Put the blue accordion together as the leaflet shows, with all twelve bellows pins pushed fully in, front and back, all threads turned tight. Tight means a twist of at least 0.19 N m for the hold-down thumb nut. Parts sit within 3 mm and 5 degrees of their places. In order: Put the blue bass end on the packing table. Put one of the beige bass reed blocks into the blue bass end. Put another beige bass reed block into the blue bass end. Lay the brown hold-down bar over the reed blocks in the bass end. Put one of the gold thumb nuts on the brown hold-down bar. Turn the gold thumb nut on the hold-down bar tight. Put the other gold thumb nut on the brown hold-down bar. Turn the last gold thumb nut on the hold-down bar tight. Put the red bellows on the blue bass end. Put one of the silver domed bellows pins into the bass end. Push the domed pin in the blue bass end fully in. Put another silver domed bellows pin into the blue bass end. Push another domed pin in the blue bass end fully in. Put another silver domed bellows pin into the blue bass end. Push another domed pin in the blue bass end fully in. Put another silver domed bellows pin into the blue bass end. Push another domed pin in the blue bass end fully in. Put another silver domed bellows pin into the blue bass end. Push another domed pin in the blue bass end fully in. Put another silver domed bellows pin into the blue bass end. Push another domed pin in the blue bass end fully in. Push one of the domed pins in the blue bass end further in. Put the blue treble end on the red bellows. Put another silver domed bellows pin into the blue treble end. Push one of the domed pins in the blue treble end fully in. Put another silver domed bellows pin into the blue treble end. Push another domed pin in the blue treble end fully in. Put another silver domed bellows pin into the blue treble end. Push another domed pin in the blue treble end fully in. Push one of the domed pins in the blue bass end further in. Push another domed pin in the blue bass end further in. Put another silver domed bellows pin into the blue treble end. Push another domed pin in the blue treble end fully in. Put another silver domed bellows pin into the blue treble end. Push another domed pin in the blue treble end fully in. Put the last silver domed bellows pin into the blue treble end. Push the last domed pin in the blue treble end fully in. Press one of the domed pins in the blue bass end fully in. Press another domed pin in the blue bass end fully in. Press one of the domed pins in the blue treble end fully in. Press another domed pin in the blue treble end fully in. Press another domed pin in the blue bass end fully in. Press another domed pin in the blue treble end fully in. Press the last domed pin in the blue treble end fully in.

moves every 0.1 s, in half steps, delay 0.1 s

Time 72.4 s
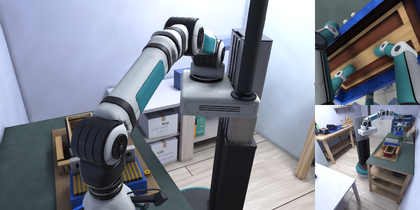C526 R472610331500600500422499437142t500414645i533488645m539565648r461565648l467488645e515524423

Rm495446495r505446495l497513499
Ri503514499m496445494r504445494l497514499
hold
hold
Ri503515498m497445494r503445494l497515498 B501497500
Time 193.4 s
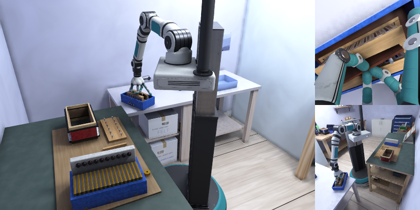C526 R457686689500600500447500415004t500491632i599468640m507508633r493508632l398467638e484540636

R502488497i495502503
R502484497i494502503l507502504
R501484498i495502503l505502503
R501490498
Ri496501502r505495495l504501502
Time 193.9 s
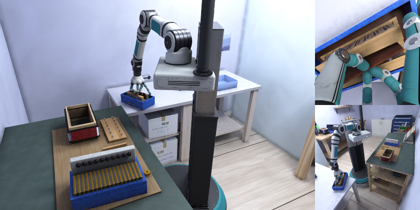C526 R457684689500600500447500415004t500491632i593470643m507508633r493508633l404469642e484538636

hold
Rl504501502
R501496498
R501488498t500506496m494495494l504501502
R501478498
R501470498
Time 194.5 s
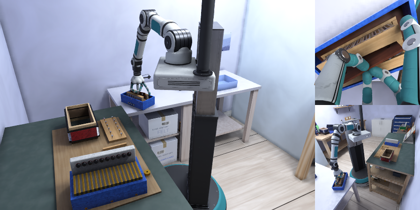C526 R457683689500600500447500415004t500491632i590471645m507508633r493508633l409470644e484536635

R501466498
R501464498
R501464498
R501464498
R501466498
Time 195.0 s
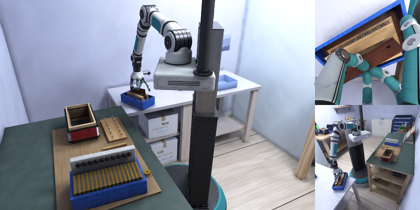C526 R457674689500600500447500415004t500491632i590471645m507508633r493508633l410471645e485529633

R501470498
R501474498
R501484498
hold
hold
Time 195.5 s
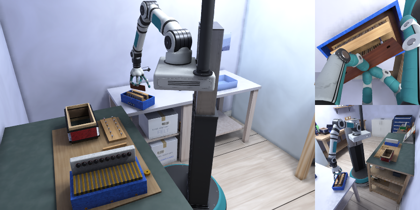C526 R457668689500600500447500415004t500491632i590471645m507508633r493508633l410471645e486525632

R493488485500496497500
R482476470501492496500t500505497r504495495
R468460448500488493500
R460448432503484490500
R458444424504480488500
